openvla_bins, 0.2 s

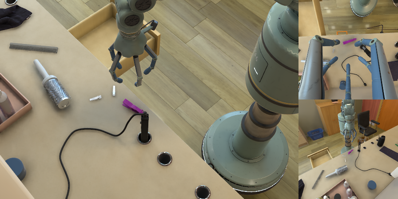R -56 -86 1322, -1 51 86, -24 83 -50, 81, tips 0 -54 192, 42 -14 192, 25 35 192, -26 35 192, -42 -14 192. Camera 2222, 2 -52 -86

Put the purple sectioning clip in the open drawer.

122 134 146 127 129 129 99 128 136 128 125 129 128 126 125 128 130 125 128 131 129 128
